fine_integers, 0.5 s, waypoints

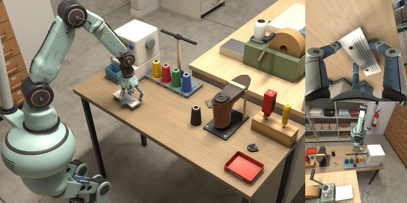R 378 -131 832, -1 0 -100, -45 89 0, 75, tips 0 -47 146, 38 21 147, -41 22 147. Base. Camera -582 -1288 2025, 54 56 -63, 68 -73 -7
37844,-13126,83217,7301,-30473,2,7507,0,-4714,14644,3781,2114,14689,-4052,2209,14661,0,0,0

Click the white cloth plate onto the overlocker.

38819,-680,91763,754,-31359,36,6061,0,-3924,14547,2258,1106,14305,-3177,2051,14537,1,-16,0
